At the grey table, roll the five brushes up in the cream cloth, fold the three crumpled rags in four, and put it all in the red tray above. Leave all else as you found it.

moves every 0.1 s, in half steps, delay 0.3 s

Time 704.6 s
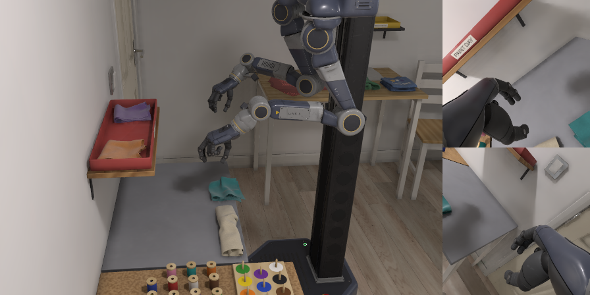C527 R500688715482598490415480451039t515520624i524574625m506574625r490541566l478539559e591652693 L494685596482598499598518508046t515483624i524422625m507422625r490460566l479461560e605653604

hold
hold
L518528520498502508500
L536558540498504514500t500501500i500499500
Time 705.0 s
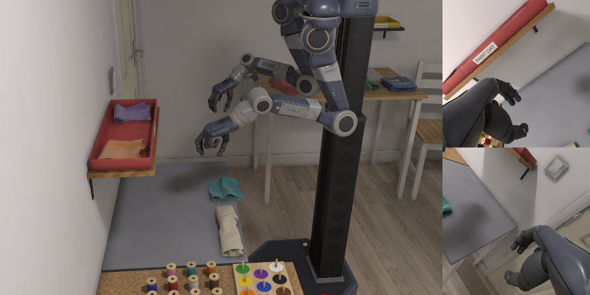C527 R499688715482598490415480451039t515520624i524574625m506574625r490541566l478539559e591652693 L492675589480598499598520508043t515482624i524424625m506424625r490460566l479461560e600655606

L546570550500506516500
L544568550500506516500m500499500
L542568550500506514500
L540568550500504514500t500501500
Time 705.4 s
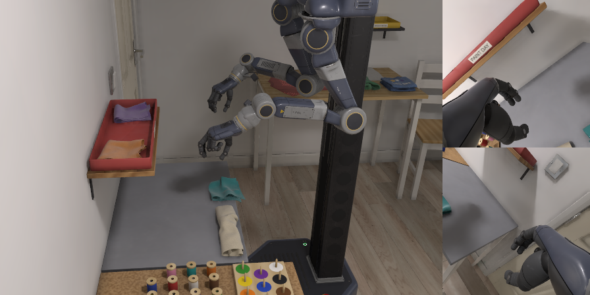C527 R499688715482598490415480451039t515520624i524574625m506574625r490541566l478539559e591652693 L496684594474596498596527506045t515483624i524423625m506424625r490460566l479461560e614648603

L540568550500502516500
L538566552500502516500i500499500m500499500
L538564554500500514500
L536562552500500514500t500501500
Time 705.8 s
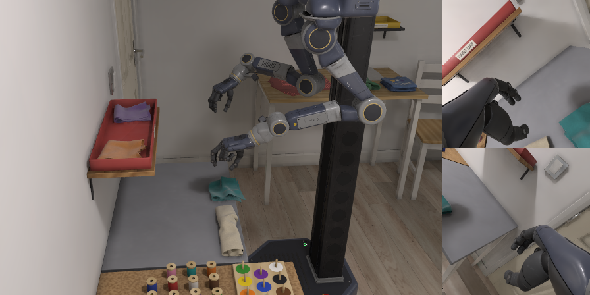C527 R500688715482598490415480451039t515520624i524574625m506574625r490541566l478539559e591652693 L505699605463593499593537503046t515484624i524423625m506423625r490460566l479461560e624641607

L534560548500500512500
L530556544500498512500
L524550536500498510500
L520544528500500508500
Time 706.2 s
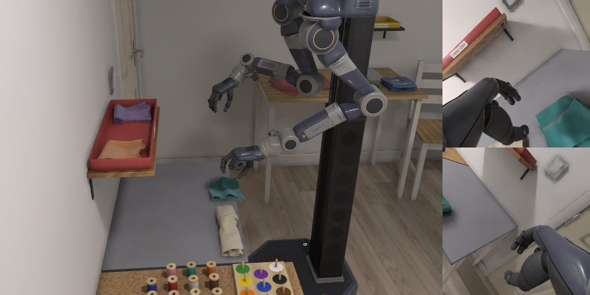C527 R500688715482598490415480451039t515520624i524574625m506574625r490541566l478539559e591652693 L512711616454589499589546503047t515484624i524422625m507422625r490460566l479461560e625640614

L516538522500500506500
L514534518500498504500
L512532516500498504500
L512530514500498504500
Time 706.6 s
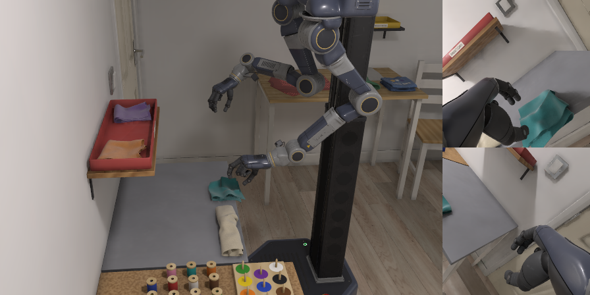C527 R500688715482598490415480451039t515520624i524574625m506574625r490541566l478539559e591652693 L517723624447585498585553503048t515485624i524422625m507422625r490460566l479461560e622642620

L508518508
hold
hold
hold
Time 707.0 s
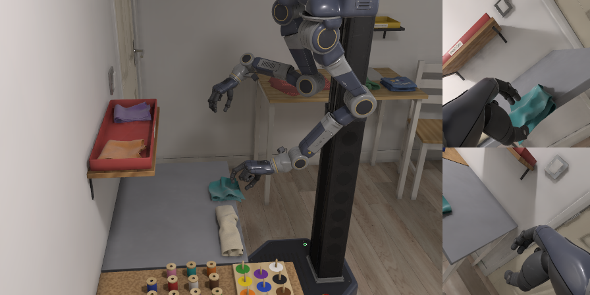C527 R500688715482598490415480451039t515520624i524574625m506574625r490541566l478539559e591652693 L520729627444583497583556504048t515485624i524422625m507422625r490460566l479461560e619644622

hold
L500500500
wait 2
L500510500
L500518500
L498520498
L500520498
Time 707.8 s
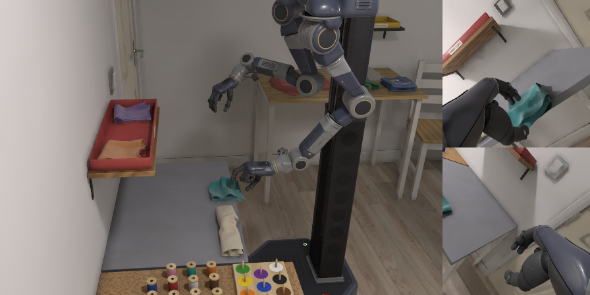C527 R500688715482598490415480451039t515520624i524574625m506574625r490541566l478539559e591652693 L520730628444583497583556505048t515485624i524422625m507422625r490460566l479461560e619644622

L500522500
L500520500t500499500
L498512500t501494500i500503500m500502500
L494504500t500496500m500503500
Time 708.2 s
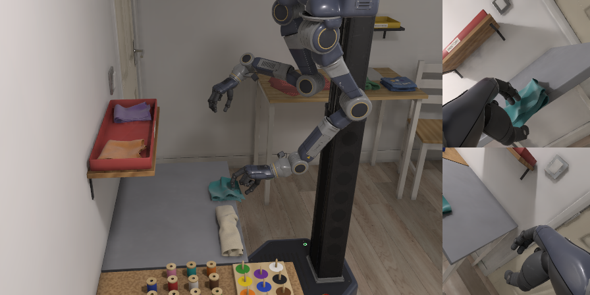C527 R500688715482598490415480451039t515520624i524574625m506574625r490541566l478539559e591652693 L519735628444583497583556505048t515485624i524422625m507422625r490460566l479461560e615647621

L492500500t500497500i500502500m500502500
L492500498t500492498i500504499m500505499r500500498l500500498
L494500498t500499500i500501500m500501500r499500500l500501500
L494500500t500496500i500503500m500503500r500500499l500500499
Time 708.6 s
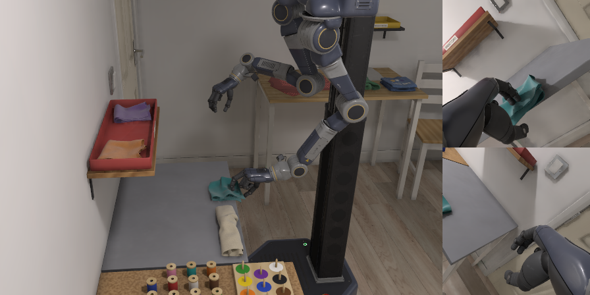C527 R500688715482598490415480451039t515520624i524574625m506574625r490541566l478539559e591652693 L518737628444583497583556505042t515481624i524424625m506424625r490460566l479461560e613648621

L492500500t500500501m500502501r500500501l500500501
L494498498t500497500i500504500m500504500
L496498500t500497500i500504500m500505500
L498498500t500496500i500504500m500505500
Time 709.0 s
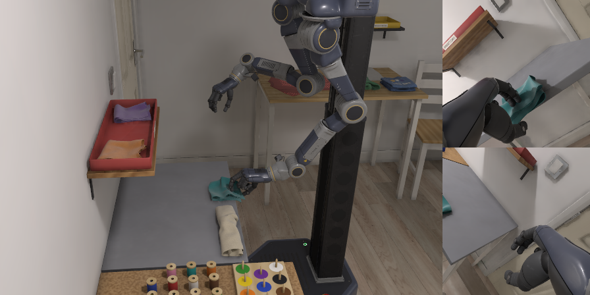C527 R500688715482598490415480451039t515520624i524574625m506574625r490541566l478539559e591652693 L517737628444583497583556505035t515477624i524427625m506427625r490460565l478461559e612649621

L498496500t500496500i500504500m500505500
L500496500t500496500i500504500m500505500
L500496500t500496500i500504500m500504500
Lt500496500i500504500m500505500
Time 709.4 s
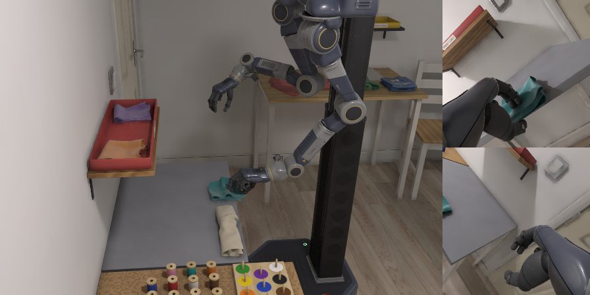C527 R500688715482598490415480451039t515520624i524574625m506574625r490541566l478539559e591652693 L516737628445583497583556505027t515474624i524431625m506432625r490460566l478461559e612649621

L500496500t500497500i500504500m500503500
Lt500495499m500503499
L502498500t501489497i499505499m500506498r500500497l501500497
L502498500t501484494i499508497m499508496
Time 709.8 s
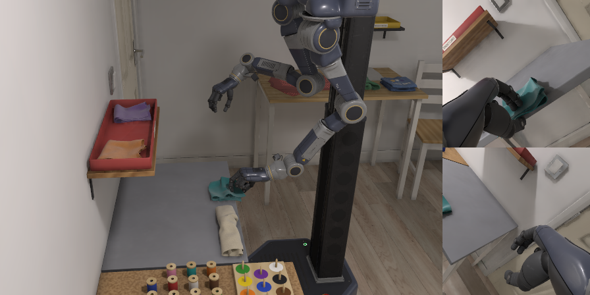C527 R500688715482598490415480451039t515520624i524574625m506574625r490541566l478539559e591652693 L515736628444583497583556505017t515469624i524436625m506438625r490460566l478461559e612648621

L502496500m499507497r500500497
Lt501490496i499506498r500500497l501499498
L502500498t501491497l501499498
Lr500500497l500500498
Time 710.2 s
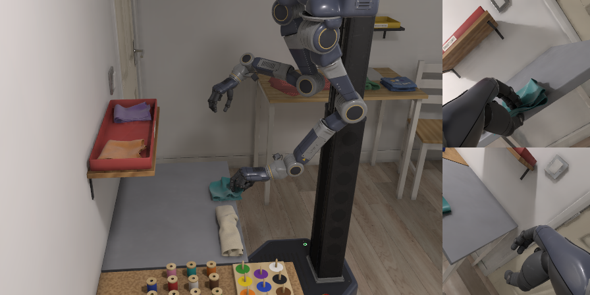C527 R500688715482598490415480451039t515520624i524574625m506574625r490541566l478539559e591652693 L515736628444583497583556505004t516461622i523441625m506442624r490460563l479461557e612648621

Lr500500497l500500498
Lt501491497m500507497l500500498
Lr500499498l500499498
Li499506498r500499498l500499498
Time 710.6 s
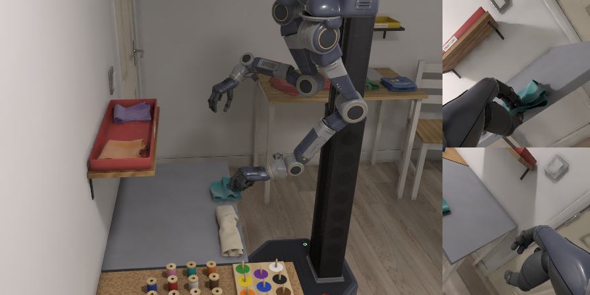C527 R500688715482598490415480451039t515520624i524574625m506574625r490541566l478539559e591652693 L516735627444583497583556504003t516459622i523441624m506442624r490460560l479460554e613648621

hold
Lr499499499l500499499
hold
Lr500498499
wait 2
L498492500500500496500
L494482500500500492500
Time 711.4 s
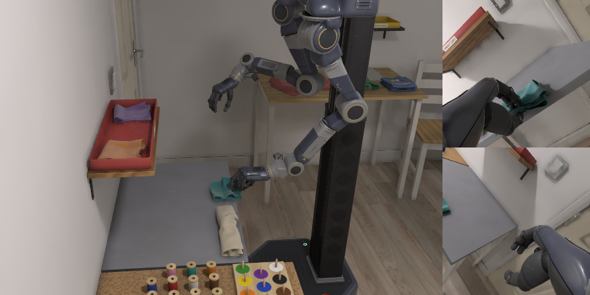C527 R500688715482598490415480451039t515520624i524574625m506574625r490541566l478539559e591652693 L516735627444583497583556505003t516459622i523441624m506442624r490458556l478458551e613648621

L492476500502500490500
L492474498502500488500
L492474498500500488500
L490472500500502490500
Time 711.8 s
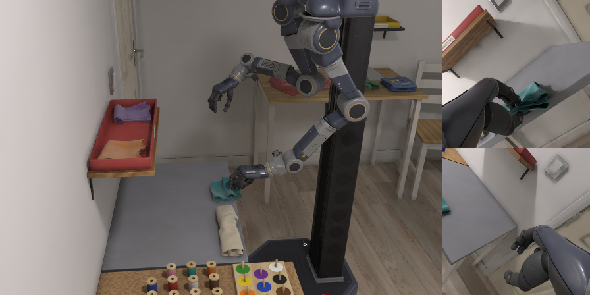C527 R500688715482598490415480451039t515520624i524574625m506574625r490541566l478539559e591652693 L515732627449586497586551505002t516459622i523442624m506442624r490457556l478458551e615646622

L488468500500502488500
L486466498500502486500
L482464498500502486500
L482462498502502486500
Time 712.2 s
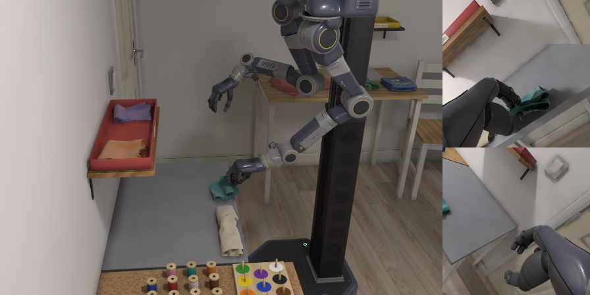C527 R500688715482598490415480451039t515520624i524574625m506574625r490541566l478539559e591652693 L513727627456590498590544504002t516459622i523442624m506442624r490457556l478458551e618644624

L482458498502502486500
L480456498500502486500
L480452496500504488500
L478448496500504488500
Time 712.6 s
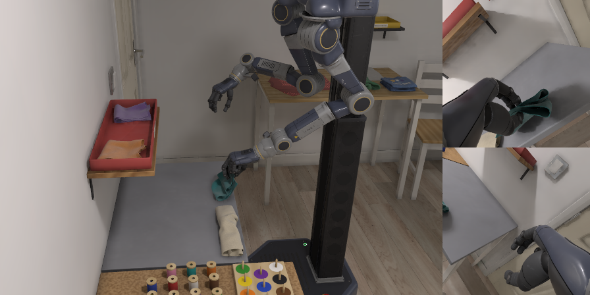C527 R500688715482598490415480451039t515520624i524574625m506574625r490541566l478539559e591652693 L509719627466594499594534503002t516459622i523442624m506442624r490457556l478458551e619643627

L478444494500504490500
L478442494500506490500
L476442496500506490500
L478448494500504490500
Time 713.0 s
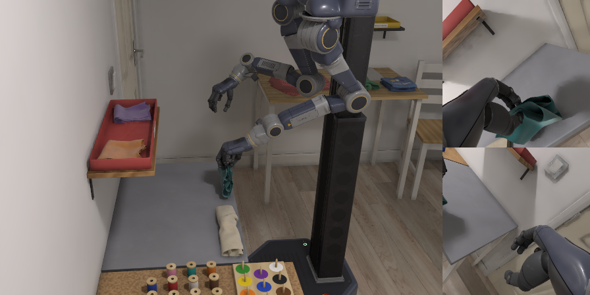C527 R500688715482598490415480451039t515520624i524574625m506574625r490541566l478539559e591652693 L504707626476597500597524500002t516459622i523442624m506443624r490457556l478458551e616643632

L488468496
L498488500500502498500t501490496
hold
hold
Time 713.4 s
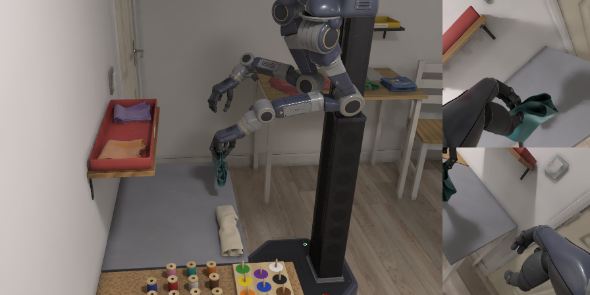C527 R499688715482598490415480451039t515520624i524574625m506574625r490541566l478539559e591652693 L500697625483598500598517497002t516459622i523442624m506443624r490457556l478458551e612646631

hold
hold
hold
hold
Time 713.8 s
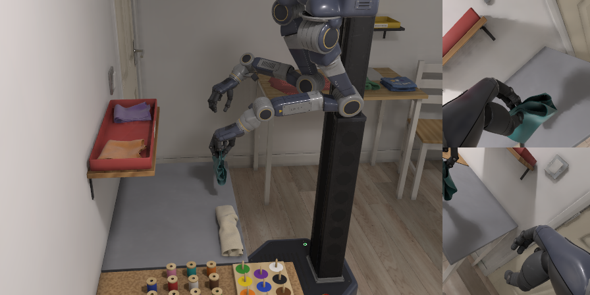C527 R500688715482598490415480451039t515520624i524574625m506574625r490541566l478539559e591652693 L500697625483599500598517496002t516459622i523442624m506443624r490457556l478458551e611646631

hold
hold
hold
hold
L488460484
